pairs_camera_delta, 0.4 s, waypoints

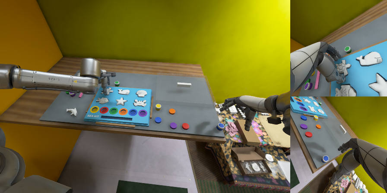R 388 93 582, 0 70 71, -41 -65 64, 102, tips 9 -8 134, 26 110 136, 6 110 135, -11 43 71. L -221 -53 771, 1 69 73, 15 72 -68, 65, tips 11 -6 134, 26 -91 135, 7 -84 135, -11 -46 62. Base. Head 15 46. Camera 572, 0 -70 -71

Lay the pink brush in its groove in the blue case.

R: position x=+0 y=+0 z=-1 rotation rx=+0.0 ry=-0.1 rz=+0.1 grip=+1 thumb thumb_x=+0 thumb_y=-1 thumb_z=+0 index index_x=+0 index_y=+0 index_z=+0 middle middle_x=+0 middle_y=+0 middle_z=+0 ring ring_x=+0 ring_y=+0 ring_z=+0 | L: position x=-29 y=-12 z=-9 rotation rx=-0.7 ry=+18.9 rz=+18.0 grip=+6 thumb thumb_x=+0 thumb_y=-2 thumb_z=+0 index index_x=+0 index_y=-3 index_z=+0 middle middle_x=+0 middle_y=-9 middle_z=+0 ring ring_x=+0 ring_y=+3 ring_z=+8 | base forward=+0 left=+0 turn_left=+0.0
